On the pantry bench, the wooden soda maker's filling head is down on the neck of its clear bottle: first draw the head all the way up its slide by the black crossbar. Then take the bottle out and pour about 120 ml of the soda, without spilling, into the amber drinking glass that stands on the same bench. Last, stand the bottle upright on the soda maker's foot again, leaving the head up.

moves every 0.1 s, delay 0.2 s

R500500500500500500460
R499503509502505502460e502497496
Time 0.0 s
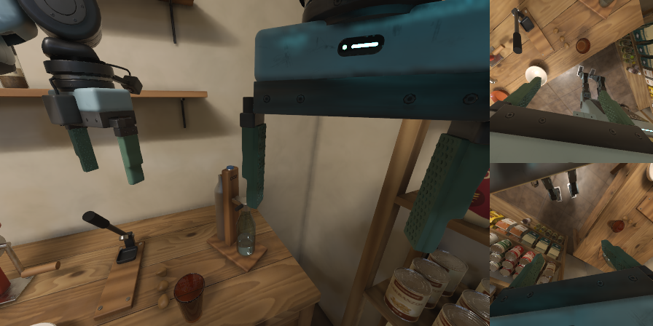C520 R518519277500600500408499540110e582497249 L446527314500600500592500461110e389490265

R497507523506513505460e504494492
R496512539510522510472e508499495
R495517553513529515500e511511505
R494521560513533519500e513518510
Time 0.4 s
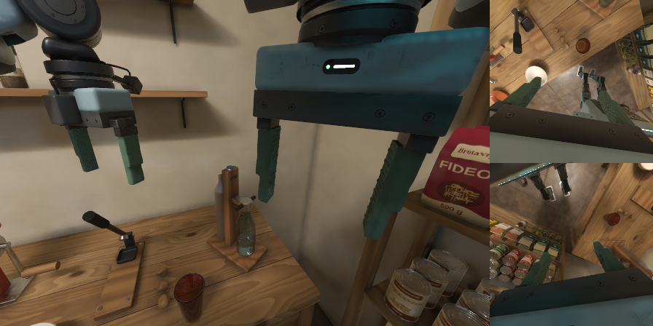C520 R516522286493599509417489555069e584495247 L446526314500600500592500461110e389490265

R494521561513534521500e513519510
R494520559511533523500e514519508
R494521557510531526500e514521509
R494522556508530528500e513522509
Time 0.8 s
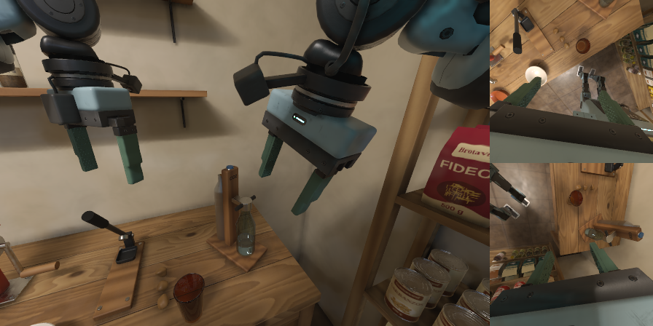C520 R514529308476592531454461580068e587501250 L446526314500600500592500461110e389490265

R495523555507529530500
R496523554505527532500
R496524552504525534500
R496524551503522536500
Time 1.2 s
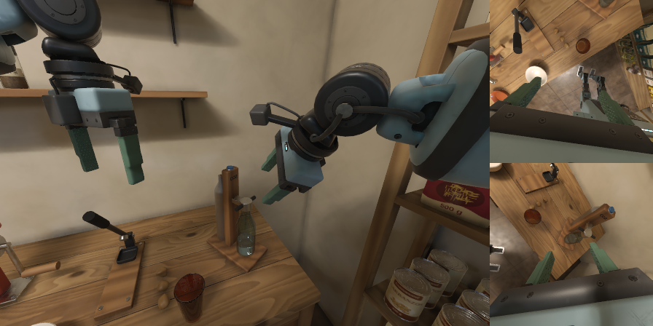C520 R511540335458571556518446582068e593513256 L446527314500600500592500461110e389490265

R496525548502520537500
R497524545501517536500
R497522540500513534500
R498519531500509529500
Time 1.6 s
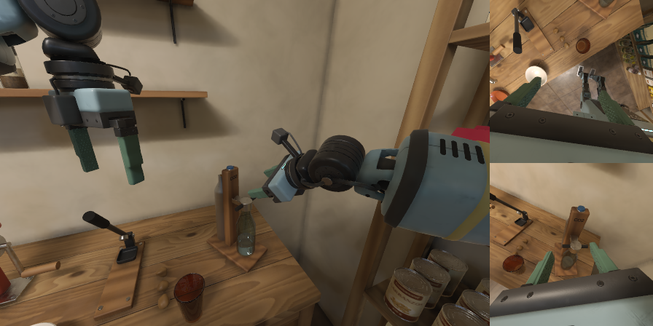C520 R510550356447544572565468568068e594529262 L446527314500600500592500461110e389490265

R499513522500506521500
R500507512500504512500e497520504
R500503505500502505500
hold
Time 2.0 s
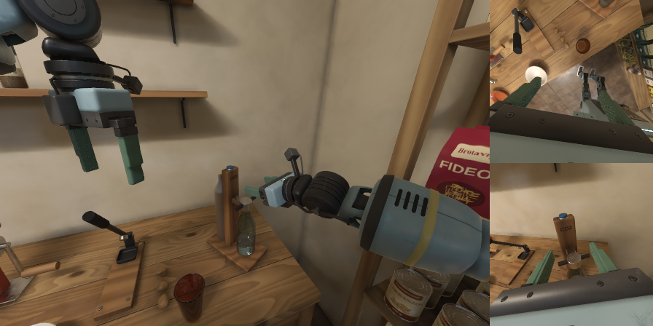C520 R510556366442527577578492561068e592544266 L446527314500600500592500461110e389490265

hold
hold
R500505500e501512502 L501503501
R500513501499500501500e502533505 L501510502499500500500e500512507
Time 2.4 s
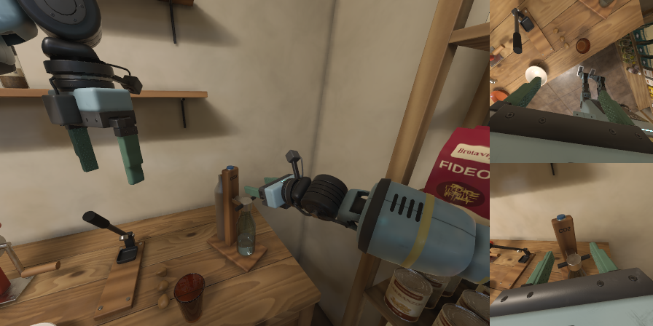C520 R510556367443527577579493561068e592544266 L446527314500600500592500461110e389490265

R500522502e502551507 L501519503e498523511
R500525502499500500500e501557508 L500524502499500501500e497529510
R500527500e500557507 L499526500e497531508
R500523499e499550506 L500524499e497530506
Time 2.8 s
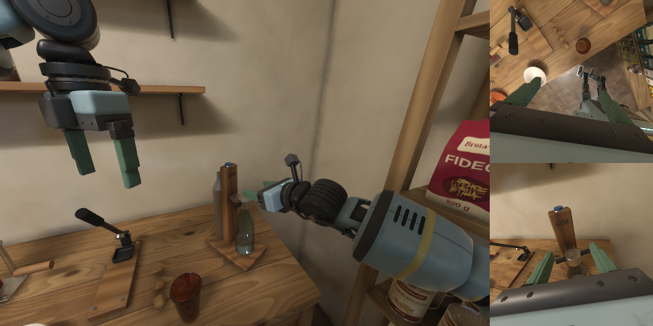C520 R508558364442527577579494561068e591551265 L445527312500600498592500461110e387489264

R499519499e498542505 L500521499e497528504
R499517500e498536505 L499519499e498526503
R499519500e498536504 L499520499e498526503
R500519500501500500500e497535503 L500520499e498525502
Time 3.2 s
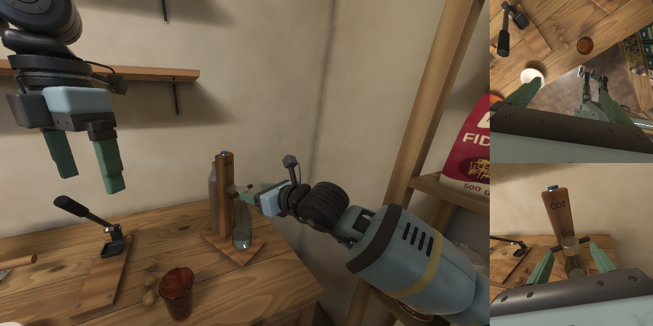C520 R506557358442528577579494561068e588564262 L442526306499600498592500461110e384492262

R500518499e497534503 L500519499501500500500e498524502
R500517499e495533503 L500519499e498523501
R499516500e494532503 L499518499e498522501
R499512500501500500500e494529504 L499514499500500499500e499520500
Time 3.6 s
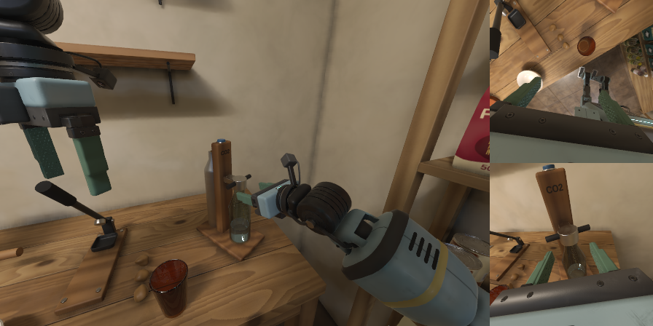C520 R505555355442527577579494561068e585569261 L441525302499600499592500461110e381493260

R499506499e494521503 Le500514499
R500501499e496510501 L500501499
Re498502500
hold
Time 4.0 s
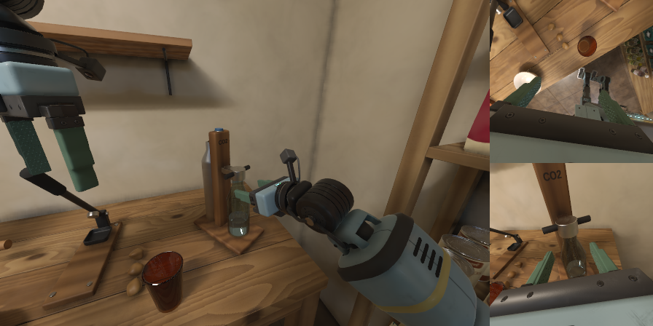C520 R504551353442526577579493561068e582571260 L440522300500600499592500461110e381492258

hold
R499501502
R492501510
R484501519
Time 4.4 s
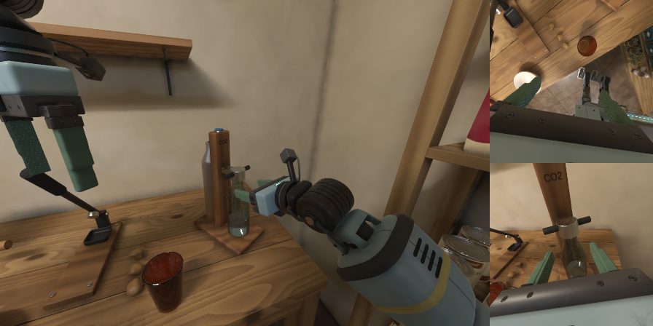C520 R504552353443526577579493561068e582572260 L440522300500600499592500461110e381492258

R480502526
R479501527499501500500
R483494522
R487485516
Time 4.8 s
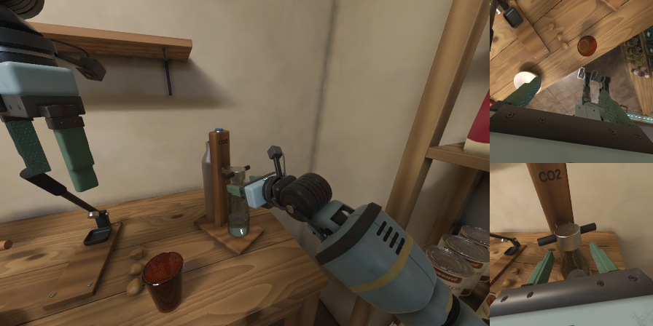C520 R496552363443527577579494561068e571567265 L440522300500600499592500461110e381492258

R494477509
R498472503
R499474501
R499481500
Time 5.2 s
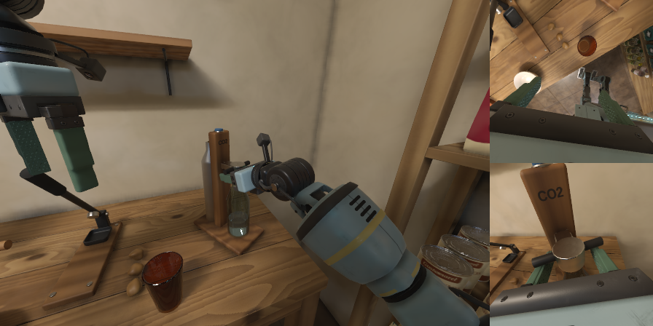C520 R492544368443527577579493561069e565559267 L440522300500600499592500461110e381492258

R499490500
R500497501
hold
hold
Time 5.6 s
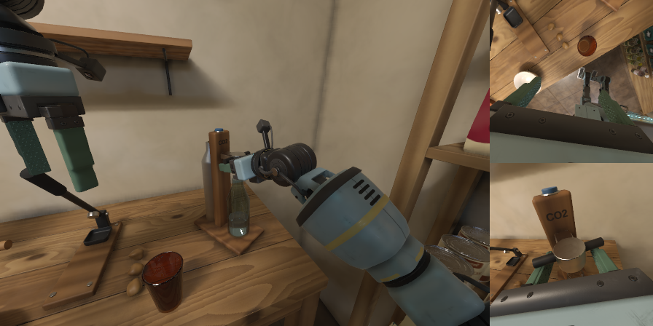C520 R492539368443527577579493561069e564556268 L440522300500600499592500461110e381492258

R500516500500500501535
R500534500499499501500
R499549501498497502500
R499552500498496502500
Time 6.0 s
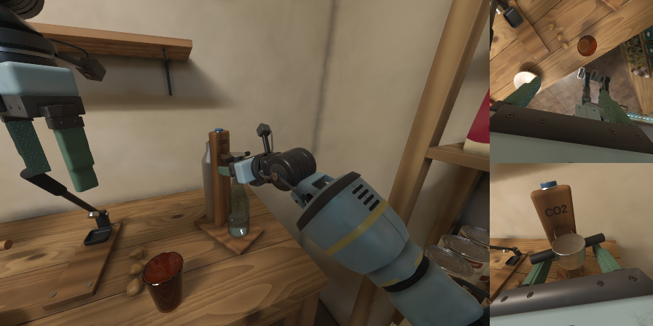C520 R492546368442527577579494562091e565560267 L440522300500600499592500461110e381492258

R498555499497495502500
R498553499498495502500
R499545500498495502500
R499534500498496501500
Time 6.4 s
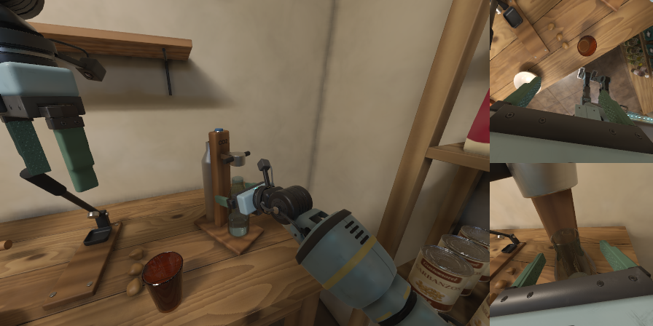C520 R491568368436527572574498567104e565573264 L440522300500600499592500461110e381492258

R499518499
hold
R500500500
hold
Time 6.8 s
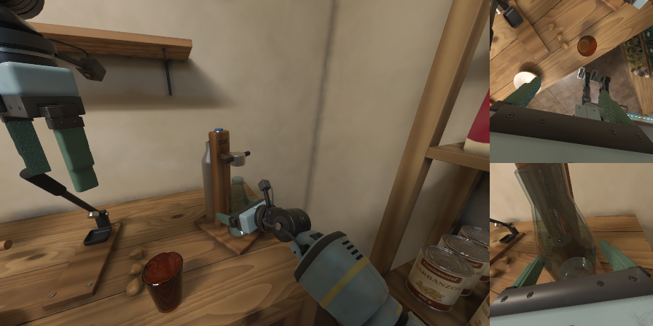C520 R491578368433528569572500569104e564577263 L440522300500600499592500461110e381492258

R500500500500500500460
R500500500
hold
hold
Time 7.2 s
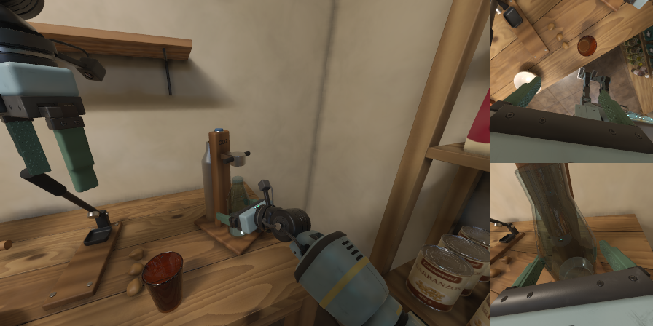C520 R491578368433528569572500569089e564577263 L440522300500600499592500461110e381492258

hold
hold
hold
hold
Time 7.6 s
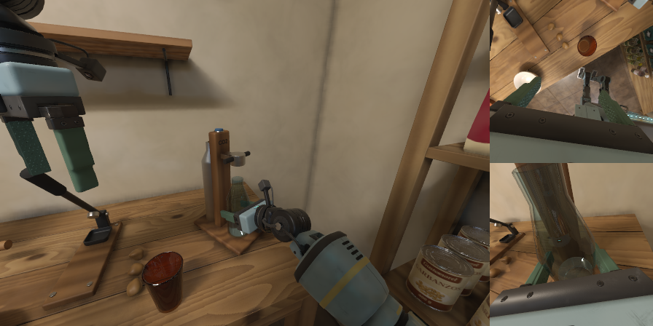C520 R491578368433528569572500569071e564577263 L440522300500600499592500461110e381492258

R500500500500500500490
hold
R501498499
R506491494
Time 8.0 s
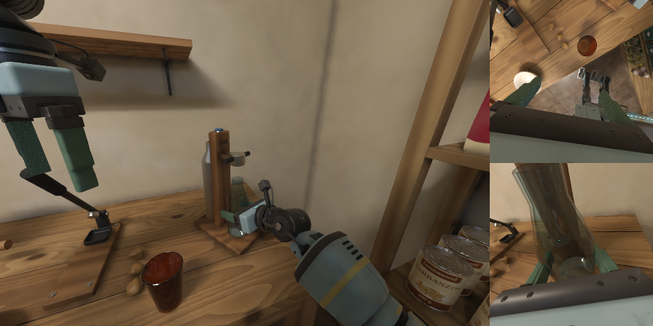C520 R491578368433528569572500569071e564577263 L440522300500600499592500461110e381492258

R512483488501500499500
R512481480503498494500
R506484473506495489500
R495488475507494486500
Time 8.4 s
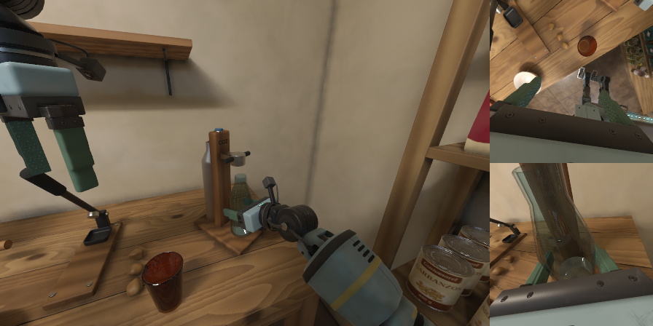C520 R495573363434529569571496570071e571576262 L440522300500600499592500461110e381492258

R486490480508493484500
R482492483508493483500
R483496483508493483500
R483499483508493484500
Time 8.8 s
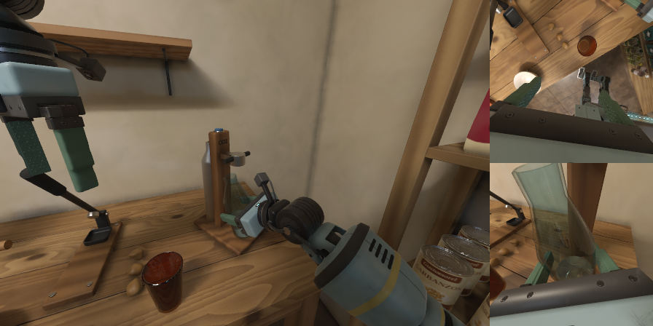C520 R491568353435537567561472574071e576572262 L440522300500600499592500461110e381492258

R484500484507494485500
R487500487506495488500
R492500491504496492500
R496500495502498496500
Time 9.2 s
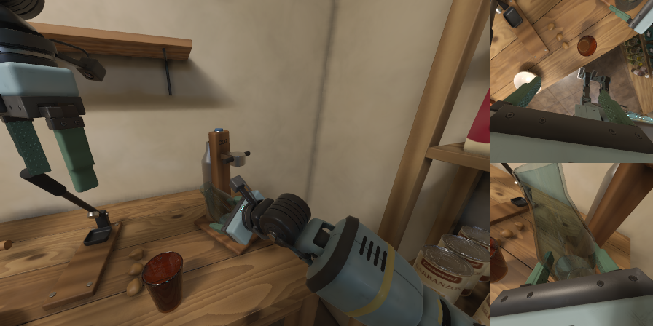C520 R484568347438543566546452575071e575567264 L440522300500600499592500461110e381492258

hold
hold
hold
R499500499503498494500
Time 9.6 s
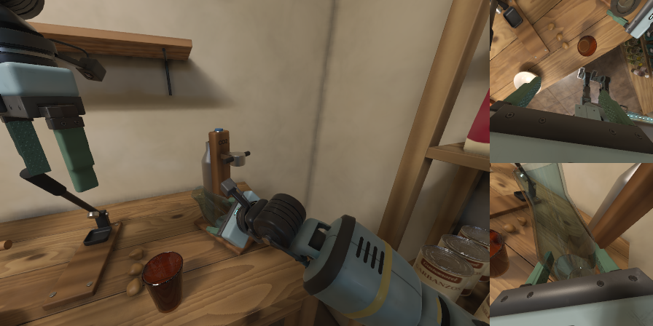C520 R483569345438544565543449575071e575567264 L440522300500600499592500461110e381492258

R498500497506497489500
R497500496508496486500
R496501495509495485500
R497502495510495484500
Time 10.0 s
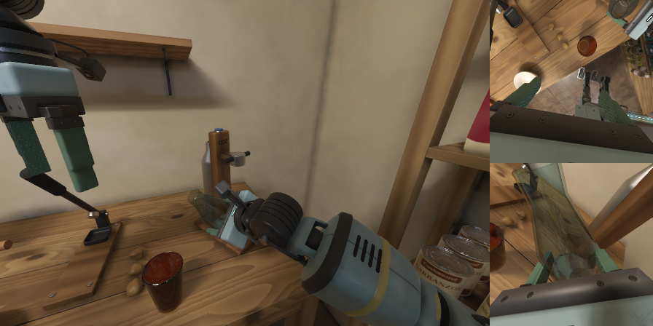C520 R482569345442547566533439572071e574563264 L440522300500600499592500461110e381492258

R497502495510495484500
R497502495509495483500
R497504495509495483500
R497504495509495484500
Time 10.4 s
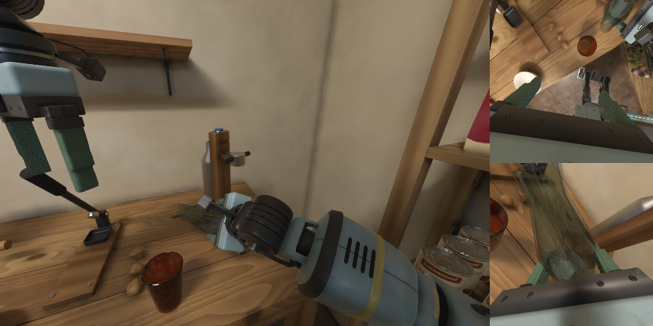C520 R481570342449551569510424564071e573558265 L440522300500600499592500461110e381492258

R497505495509495484500
R496506495509494484500
R496505496510495484500
R499500498510497486500
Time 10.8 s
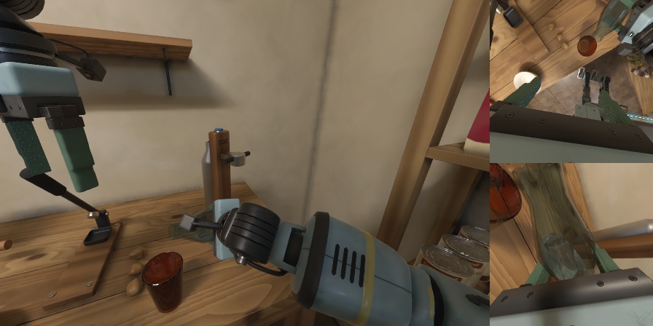C520 R479573340456552573486416552071e572554266 L440522300500600499592500461110e381492258

R501494499509499488500
R501491500509500490500 L500500500
R500490500509500490500
R499491500508500491500
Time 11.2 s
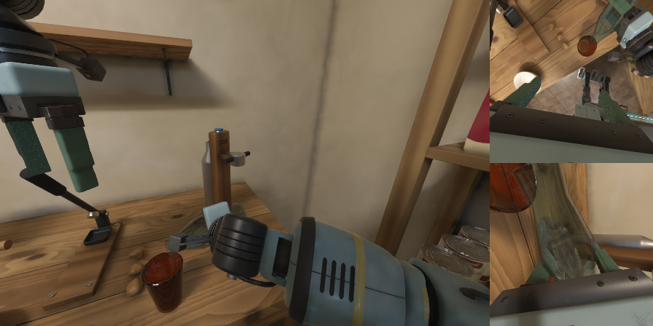C520 R479571340463549579469413539071e570549267 L440522300500600499592500461110e381492258

R499492499507500493500
R500493499505500494500
R500495499504500495500
R500496500503500497500
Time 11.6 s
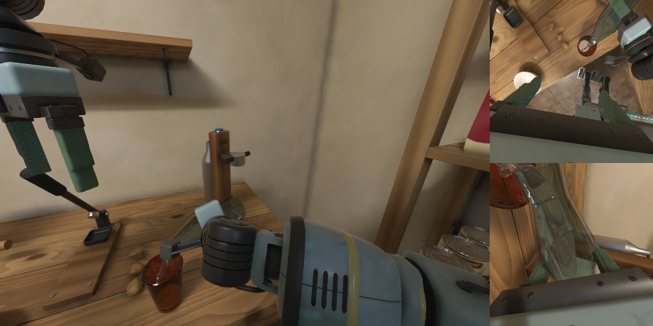C520 R479568340469544584459414530071e568546267 L440522300500600499592500461110e381492258

R499497500
hold
R500499499500500500500
hold
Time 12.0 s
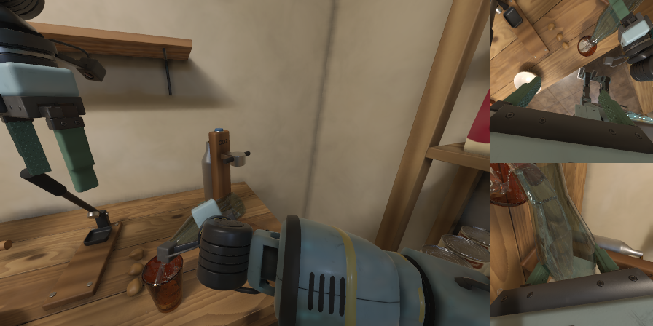C520 R479567340470543585456414528071e567545267 L440522300500600499592500461110e381492258

hold
hold
hold
hold
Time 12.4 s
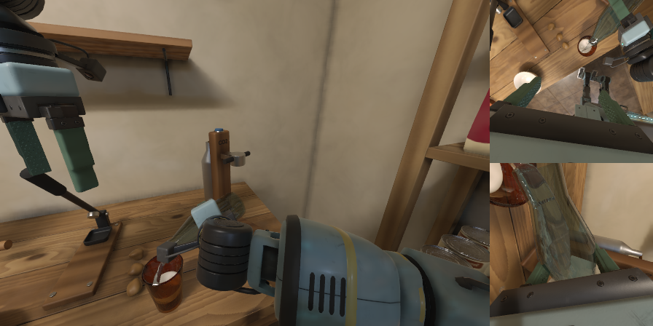C520 R479567340470543585456414527071e568545267 L440522300500600499592500461110e381492258

hold
hold
hold
hold
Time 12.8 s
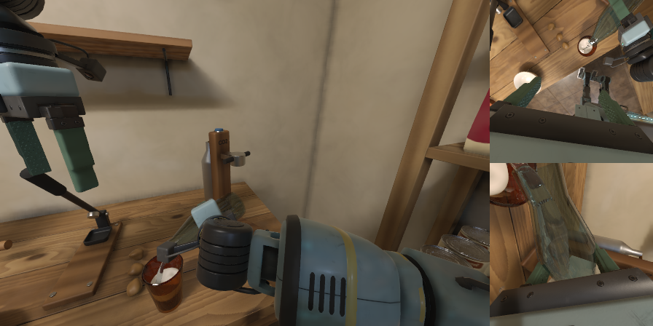C520 R479567340470543585456414527071e568545267 L440522300500600499592500461110e381492258

R500501500
R501505501496500504500
R501509501492500509500
R501511501490500511500
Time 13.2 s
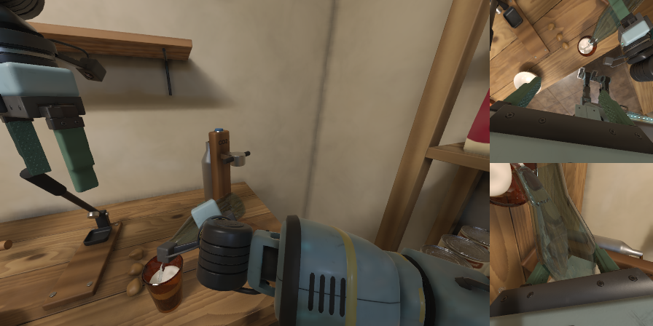C520 R479568340469544584458414529071e568546267 L440522300500600499592500461110e381492258

R501511500490500512500e506510499
R500509499490500512500
R499508499491500510500
R499504499494500506500
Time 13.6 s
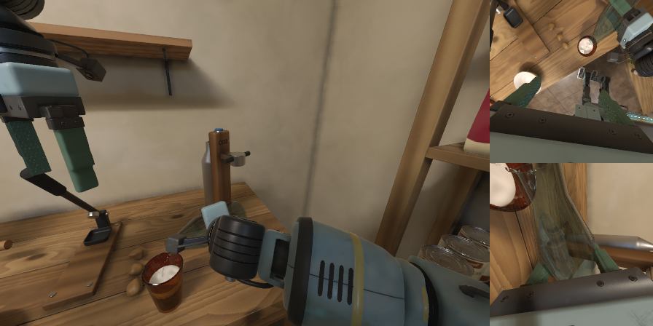C520 R479572340461550577473414543071e571550267 L440522300500600499592500461110e381492258

hold
hold
hold
hold
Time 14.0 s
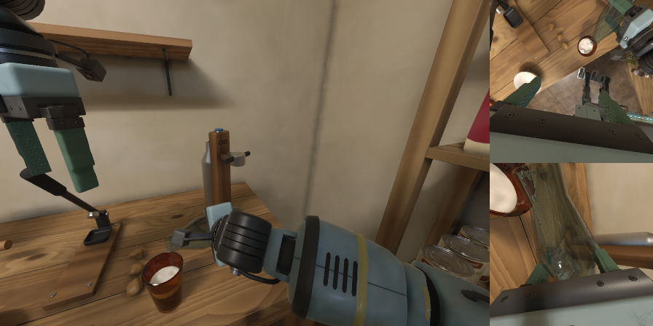C520 R479573340458552574478415547071e571552267 L440522300500600499592500461110e381492258

R500500500
hold
hold
hold
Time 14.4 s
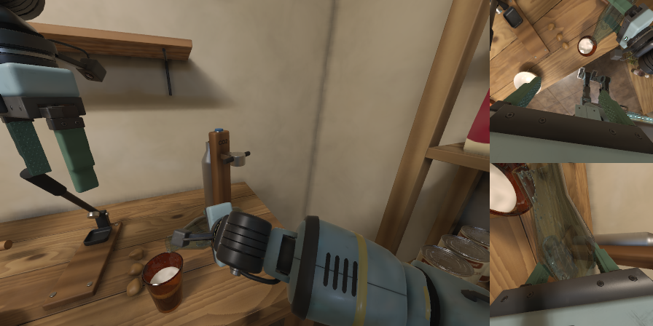C520 R479573340458552574478415547071e571552267 L440522300500600499592500461110e381492258

hold
hold
hold
hold
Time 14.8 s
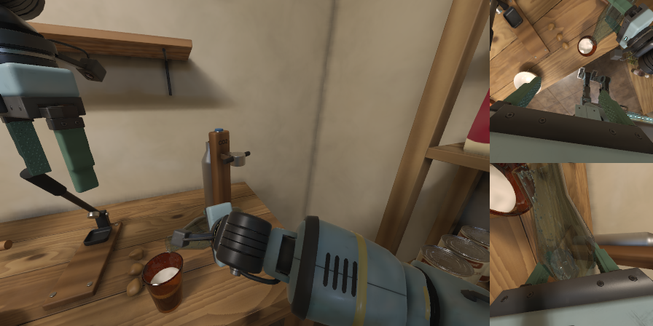C520 R479574340458552574478415547071e571552267 L440522300500600499592500461110e381492258

hold
hold
hold
hold
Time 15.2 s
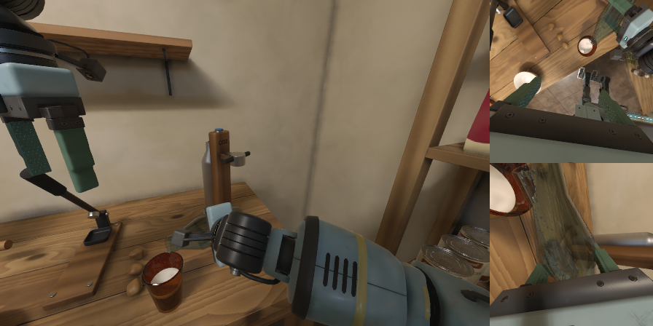C520 R479574340458552574478415547071e571552267 L440522300500600499592500461110e381492258

hold
hold
hold
hold
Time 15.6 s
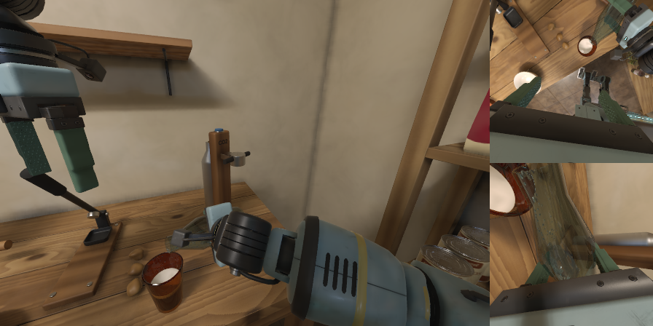C520 R479574340458552574478415547071e571552267 L440522300500600499592500461110e381492258

hold
hold
hold
hold
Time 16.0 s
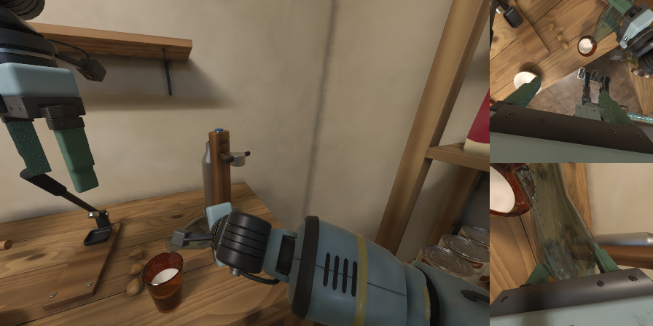C520 R479574340458552574478415547071e571552267 L440522300500600499592500461110e381492258

hold
hold
hold
hold
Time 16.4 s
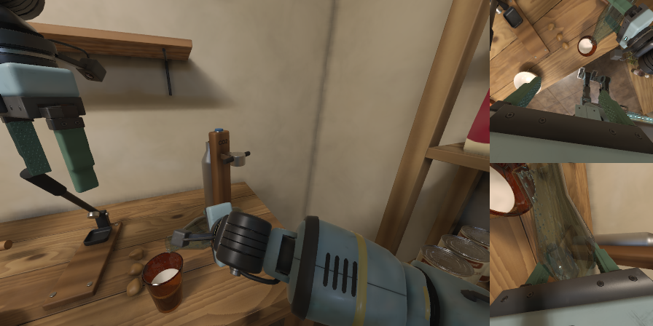C520 R479574340458552574478415547071e571552267 L440522300500600499592500461110e381492258

hold
hold
hold
hold
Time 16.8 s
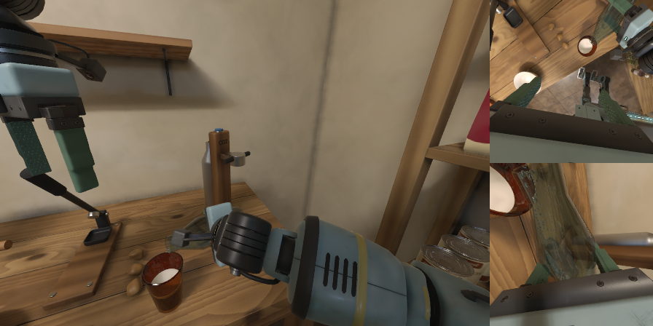C520 R479574340458552574478415547071e571552267 L440522300500600499592500461110e381492258

R503498503498502505500
R506497506495504510500
R508496508493504513500
R508495508493504514500
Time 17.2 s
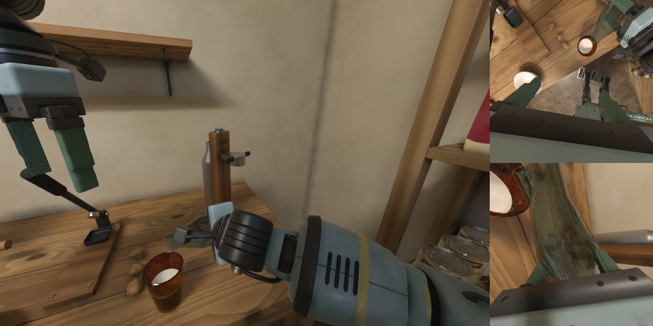C520 R480573341457552574483415550071e572552266 L440522300500600499592500461110e381492258

R508495508492505515500
R508495509492505516500
R509496509492505516500
R509496509492505515500
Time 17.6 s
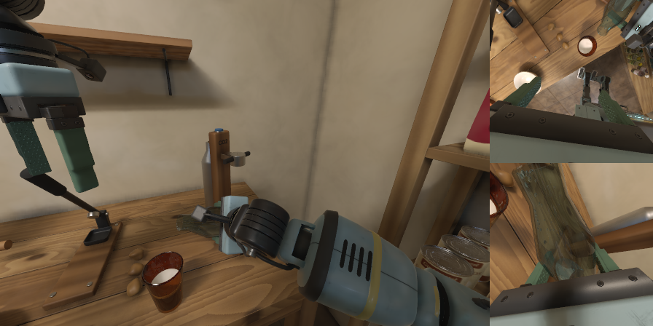C520 R483571345450550571508421561071e575558265 L440522300500600499592500461110e381492258

R508496509492505515500
R508496509492505515500
R509497509492506516500
R509498509492506516500
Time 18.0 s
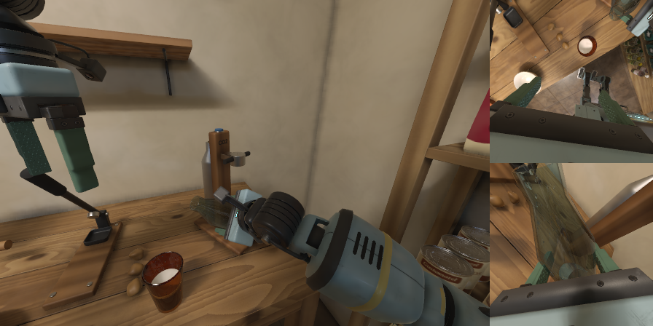C520 R487569349444546569529434569071e576563264 L440522300500600499592500461110e381492258

R509499510493505515500
R508499510493505515500
R508500509492505515500
R508502509492505515500
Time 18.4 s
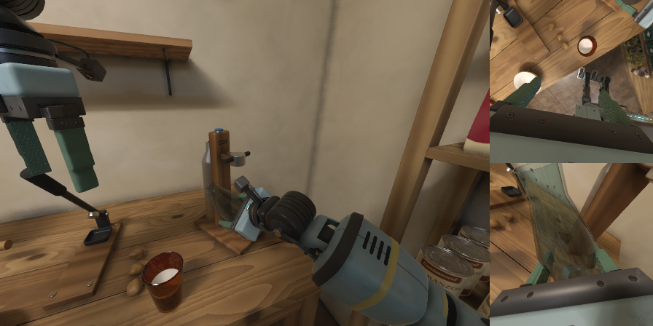C520 R491569353439541568549451573071e576568263 L440522300500600499592500461110e381492258

R509503509492505516500
R509505509492505516500
R508505510492505515500
R506506511493505514500
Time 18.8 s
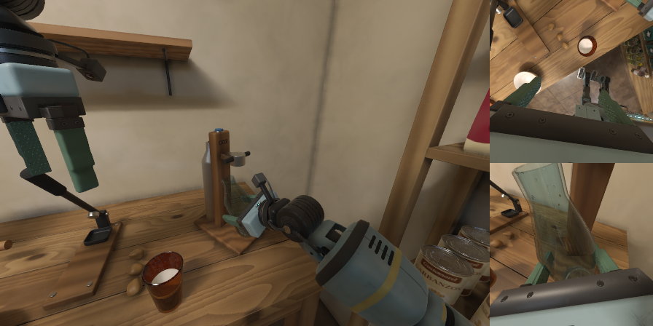C520 R495570357435535568563474573071e576573262 L440522300500600499592500461110e381492258

R503507512493505514500
R499507514493505512500
R490507517496503508500
R483508519498501504500
